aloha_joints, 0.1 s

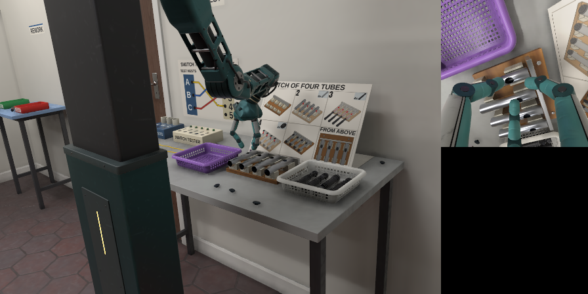R joints -12 27 66 37 -109 70, 475 150 82, 0 0 -100, 64 -77 0, 39, tips 0 -27 152, 24 14 152, -25 14 153. Torso joints 788. Base. Camera -459 -677 458, 66 69 -29, 70 -71 -8
[-0.216, 0.473, 1.147, 0.649, -1.910, 1.221, 0.26, 0.000, -0.027, 0.152, 0.024, 0.014, 0.152, -0.025, 0.014, 0.153, 0.788, 0.000, 0.000, 0.000]

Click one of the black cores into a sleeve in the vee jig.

[-0.216, 0.472, 1.150, 0.648, -1.911, 1.222, 0.27, 0.000, -0.028, 0.153, 0.024, 0.014, 0.153, -0.025, 0.014, 0.153, 0.788, 0.000, 0.000, -0.116]
